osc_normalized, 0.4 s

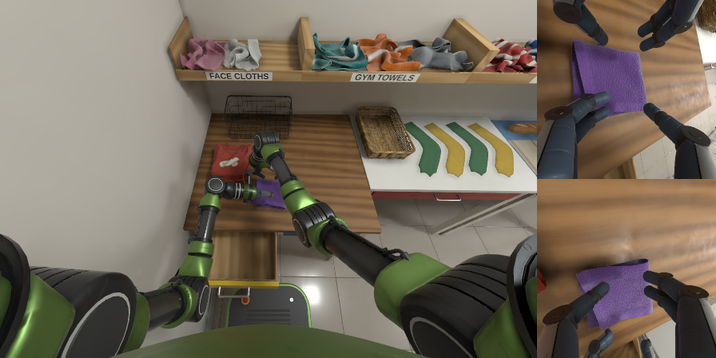R 625 -4 855, 0 -34 -94, -10 -93 34, 46, tips 0 -32 145, 12 31 147, -12 31 147. L 525 18 855, 33 -53 -79, -29 -85 45, 46, tips 0 32 145, 12 -31 147, -12 -31 147. Base. Head 0 57. Camera 104 1 1639, 54 0 -84, 0 -100 0

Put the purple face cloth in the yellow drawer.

[0.005, -0.048, 0.038, 0.041, -0.019, 0.014, 0.28, 0.000, 0.000, 0.000, 0.000, 0.000, 0.000, 0.000, 0.000, 0.000, 0.000, 0.003, 0.011, 0.000, 0.000, 0.000, -0.02, 0.000, 0.085, 0.001, 0.000, -0.080, 0.000, 0.000, -0.080, 0.001, 0.000, 0.000, 0.000, 0.000, 0.000]
